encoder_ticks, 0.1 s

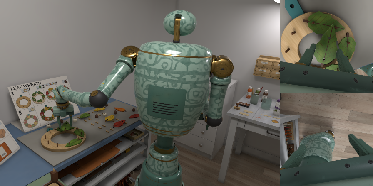R joints 5 3 -12 95 44 -118 52, 362 -196 789, 0 0 -100, 0 -100 0, 110. L joints -52 10 73 97 92 -105 -4, -97 589 886, 6 -4 -100, 49 -87 6, 54. Torso joints 427. Base. Camera -1131 -106 1530, 92 22 -33, 25 -97 6
2104,2087,1914,3131,2543,705,2638,110,1455,2166,2884,3151,3099,856,2003,54,427,0,0,2048

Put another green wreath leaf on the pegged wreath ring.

2104,2088,1914,3129,2542,707,2638,110,1466,2231,2918,3012,3075,872,1811,44,428,0,0,2048
